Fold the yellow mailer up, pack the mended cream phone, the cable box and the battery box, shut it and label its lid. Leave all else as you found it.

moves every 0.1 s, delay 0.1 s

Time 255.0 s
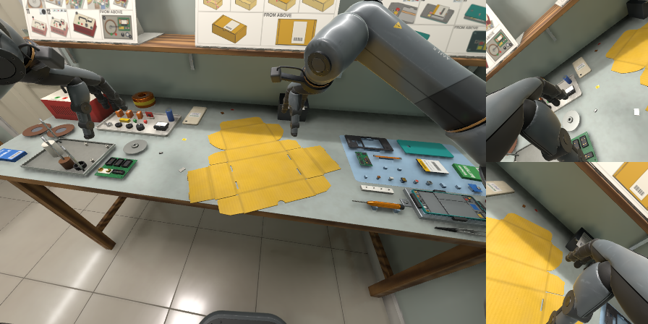C545 R534569359499600500505500600096t517487622i529606624m506607625r482607621e604550288 L421556342500600501495501400096t517513622i529394623m506393625r482393621e375563259 E503545

hold
R500499500 L500498500
R500495500e500495500 L500495500e500495500
R500490500e500490500 L500491500e500491500
R500486499e500486500 L500486499e500486500
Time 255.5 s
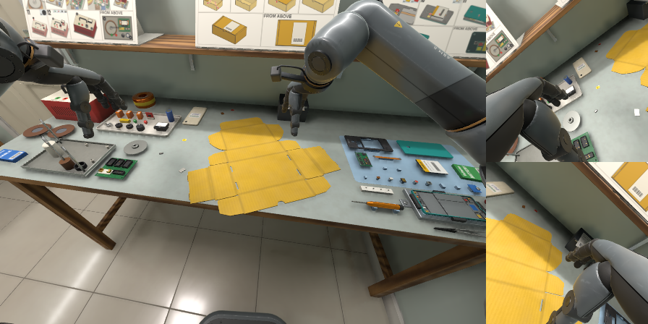C545 R534569359499600500505500600096t517487622i529606624m506607625r482607621e604550288 L420556342500600501495501400096t517513622i529394623m506393625r482393621e375563259 E503545

R500482499e500484500 L500482499e500483500
R500478500e500480500 L500478500e500479501
R500478500e499480501 L500477500e500479501
R500479500e500480500 L500479500e500479501
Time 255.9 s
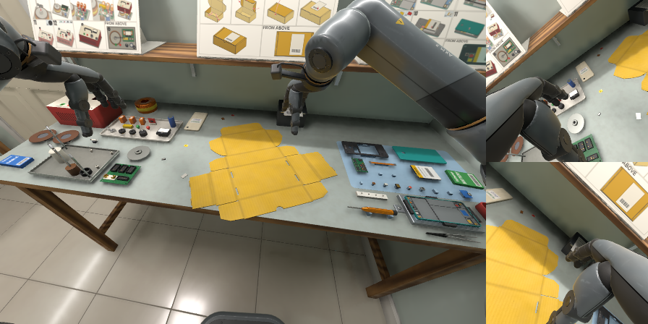C545 R534568359499600500505500600096t517487622i529606624m506607625r482607621e604550288 L420554342500600501495501400096t517513622i529394623m506393625r482393621e375563259 E503545

R500483500e500482500 L500483500e500483500
R500483500e500484500 L500484500e500484500
R500483500e500484500 L500483500e500483500
R500483500e500483500 L500482500e500483500
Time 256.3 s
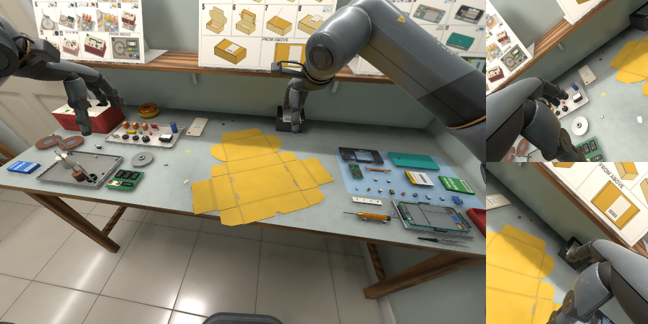C545 R534567359499600500505500600096t517487622i529606624m506607625r482607621e604549288 L421554342500600501495501400096t517513622i529394623m506393625r482393621e375562259 E503545

R500483500e500482500 L500482500e500483500
R500482499e500482500 L500483500e500482500
R500483499e500484500 L500484499e500484499
R500482500e500482500 L500481499e500482500
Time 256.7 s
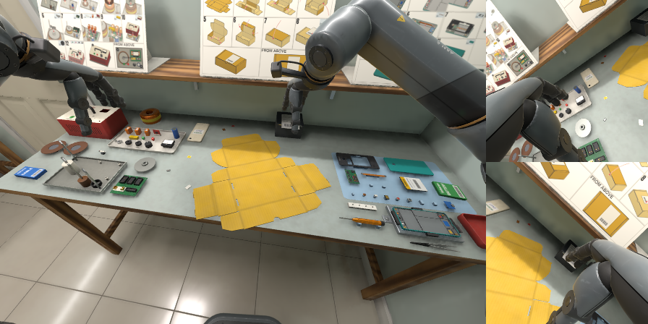C545 R534567359499600500505500600096t517487622i529606624m506607625r482607621e604549288 L420554342500600501495501400096t517513622i529394623m506393625r482393621e375562259 E503545

R500481500e500481500 L500481500e500481500
R500481500e500481500 L500481500e500481500
R500481500e500481500 L500481500e500481500
R500482500e500481500 L500482500e500482500
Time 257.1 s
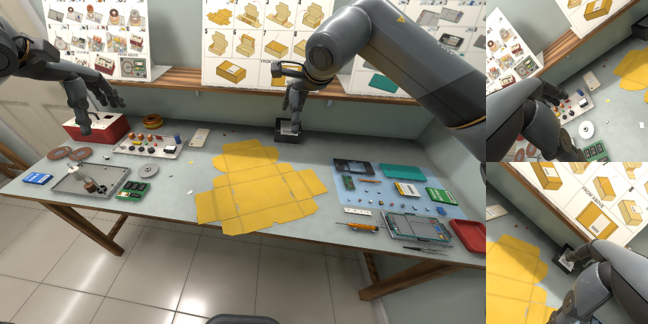C545 R534568359499600500505500600096t517487622i529606624m506607625r482607621e604550288 L420554342500600501495501400096t517513622i529394623m506393625r482393621e375562259 E503545

R500482500e500482500 L501482500e500482500
R500480500e500481500 L500480500e500481500
R500481500e500481500 L500481500e500481500
R500483499e501482500 L500483500e500482499
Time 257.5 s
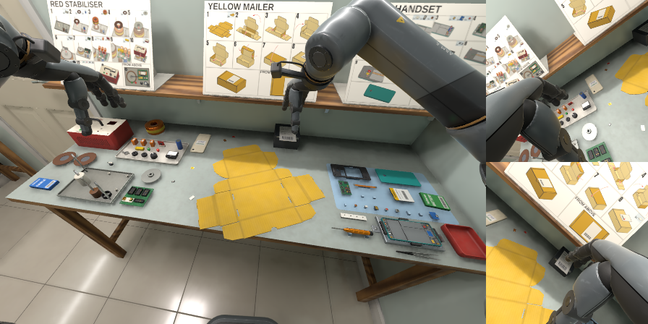C545 R533568359499600500505500600096t517487622i529606624m506607625r482607621e604550288 L420554342500600501495501400096t517513622i529394623m506393625r482393621e375562259 E503545

R500481500e501480500 L500481500e500480500
R500478500e500478500 L500478499e500479500
R500478500e500480500 L500479499e500480500
R501480499e500481500 L500480500e500480500
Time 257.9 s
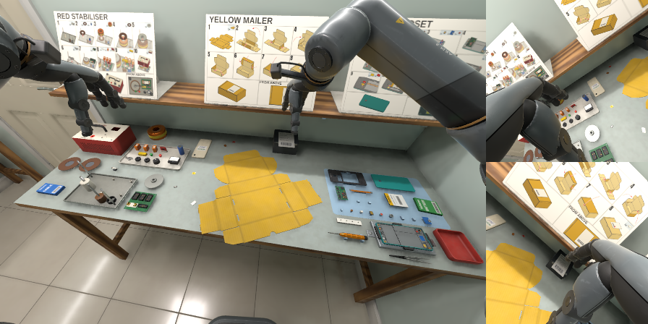C545 R534568359499600500505500600096t517487622i529606624m506607625r482607621e604550288 L420554342500600501495501400096t517513622i529394623m506393625r482393621e375563259 E503545

R500480500e500480500 L500480500e500480500
R500481500e500480500 L501480500e500481500
R500482500e501480499 L501482500e500481499
R500486500e501482499 L500486500e500484498
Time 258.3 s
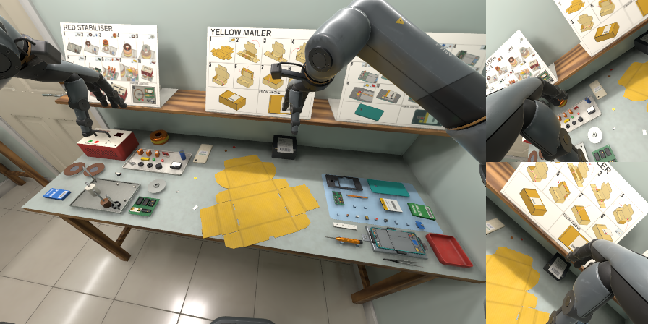C545 R534568359499600500505500600096t517487622i529606624m506607625r482607621e604550288 L421555342500600501495501400096t517513622i529394623m506393625r482393621e375563259 E503545

R500490500e501488499 L500490500e500489499
R500495500 L500495500e500495500
hold
hold
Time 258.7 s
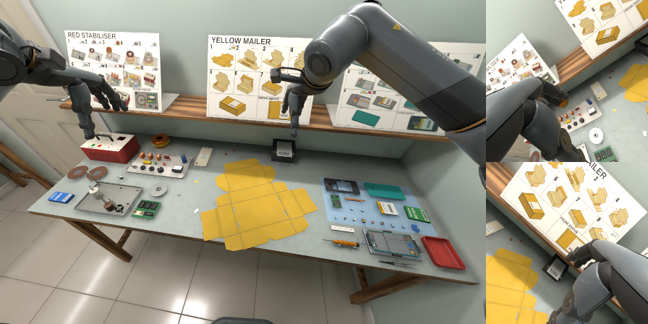C545 R534570359499600500505500600096t517487622i529606624m506607625r482607621e604550288 L421556342500600501495501400096t517513622i529394623m506393625r482393621e375563259 E503545

hold
R497500498499499502500
R492501497498499505500 L500499499
R487503496497498509500
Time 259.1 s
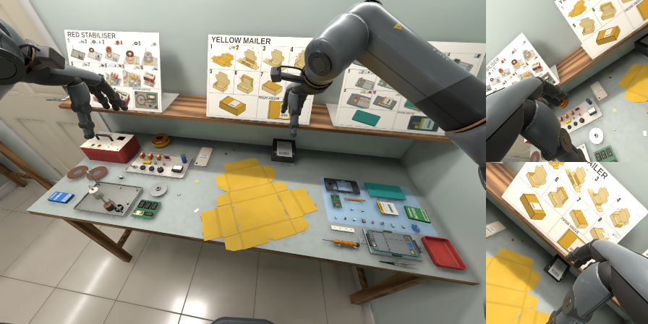C545 R533570359497600499504501600096t517487622i529606623m506607625r482607621e604550288 L421556342500600501495501400096t517513622i529394623m506393625r482393621e375563259 E503545

R482504495496497513500e501506499
R477503494495496517500e502509498
R474501492494497521500e500513499
R470498490492497525500e501517498
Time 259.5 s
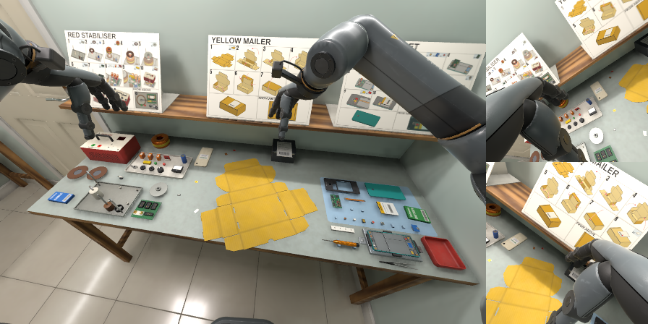C545 R523572356476597492499508600096t517487622i529606623m506607625r482607621e604554288 L421557342500600501495501400096t517513622i529394623m506393625r482393621e375563258 E503545

R469493490490498529500e500519498
R469486492489499532500e502519496
R472478494487501536500e502520495
R478470497484503540500e501524494
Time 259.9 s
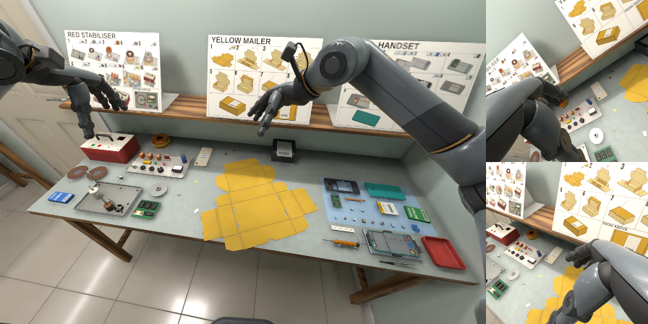C545 R508566352437574477489521597096t517487622i529606623m506607625r482607621e605561287 L421556342500600501495501400096t517513622i529394623m506393625r482393621e375563259 E503545

R486463501482505543500e501527492
R496460504480507544500e502528489
R505461506477508543500e503526487
R512465505475506542500e503526485
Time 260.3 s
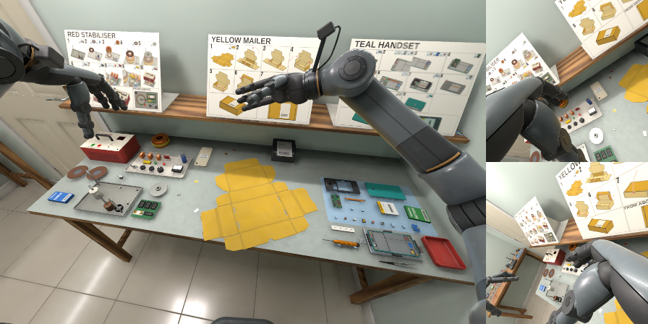C545 R502547352405514471478538590096t517487622i529606623m506607625r482607621e605571284 L421556342500600501495501400096t517513622i529394623m506393625r482393621e375563259 E503545

R517472501472504540500e504526482
R520479498469503538500e506524479
R523482500466502537500e507521478
R527484506462501538500e506517480
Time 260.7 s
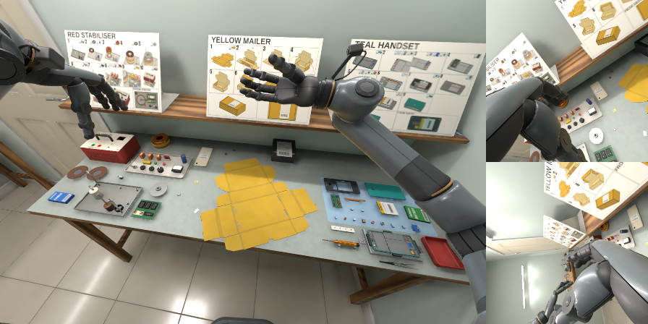C545 R511534353415449487456555571096t517487622i529606623m506607625r482607621e607582276 L421556342500600501495501400096t517513622i529394623m506393625r482393621e375563259 E503545

R533487515457502539500e507513480
R537493523452502539500e507510482
R538502527448502540500e506507484
R536514527446501539500
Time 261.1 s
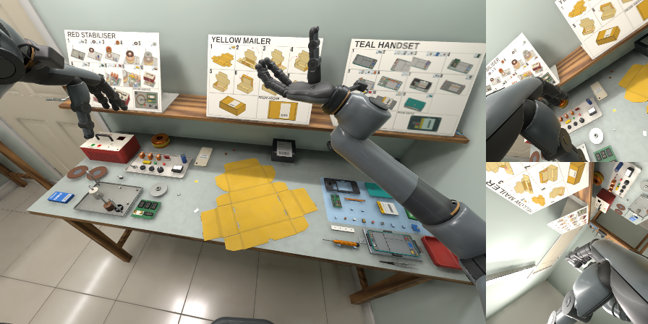C545 R527528363458417537423554534096t517487622i529606623m506607625r482607621e610587268 L421556342500600501495501400096t517513622i529394623m506393625r482393621e375563259 E503545

R529528522445500538500
R521541515445499537500
R513552507445499534500e506502487
R507562499446500530500
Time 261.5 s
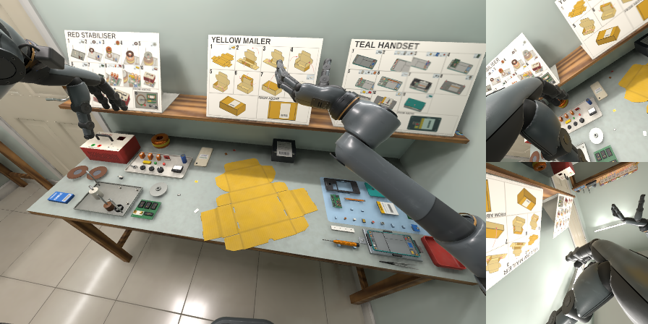C545 R541544374495461592401515501096t517487622i529606623m506607625r482607621e613588261 L421556342500600501495501400096t517513622i529394623m506393625r482393621e375563259 E503545

R502570490447502526500
R501575481448504522500e503504486
R499576473450504519500e502506485
R497572465452504515500e502504486
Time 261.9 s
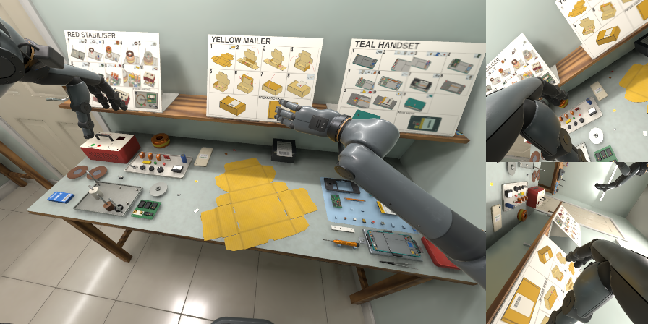C545 R542578368498538592403477508096t517487622i529606623m506607625r482607621e615589255 L421556342500600501495501400096t517513622i529394623m506393625r482393621e375563259 E503545

R496566459455503512500e503503487
R496556456459503509500e502503488
R495546456464503507500e502502489
R495536458469502505500e502501491
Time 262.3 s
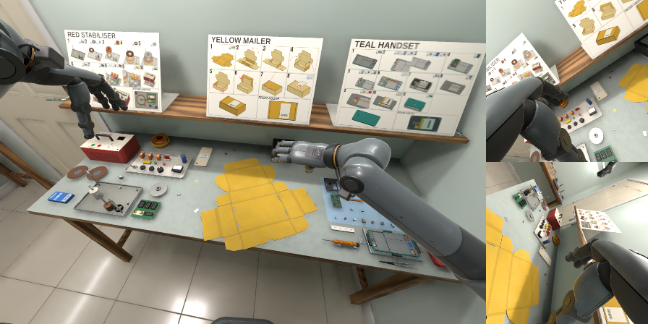C545 R539607349490586551409472530096t517487622i529606623m506607625r482607621e616592249 L421556342500600501495501400096t517513622i529394623m506393625r482393621e375563259 E503545

R496528462473501504500e501502492
R497520468478501503500e500501494
R497513475484500502500e501500496
R498509482489500501500e500501498
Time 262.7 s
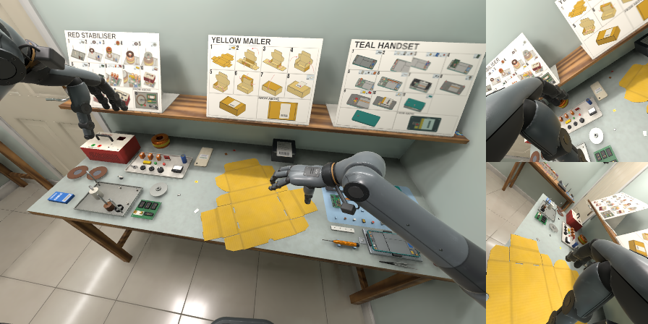C545 R537620331485598516411480541096t517487622i529606623m506607625r482607621e616593244 L421556342500600501495501400096t517513622i529394623m506393625r482393621e375563259 E503545

R499504490493500501500
hold
R500500500
hold
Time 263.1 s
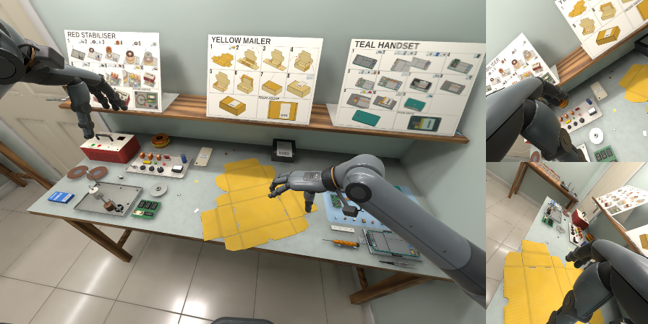C545 R536621327484598507411482542096t517487622i529606623m506607625r482607621e616593244 L421556342500600501495501400096t517513622i529394623m506393625r482393621e375563259 E503545

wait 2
L503506501499503500500
L510520504498509501500
L519538507497518501500
L530556507497527501500
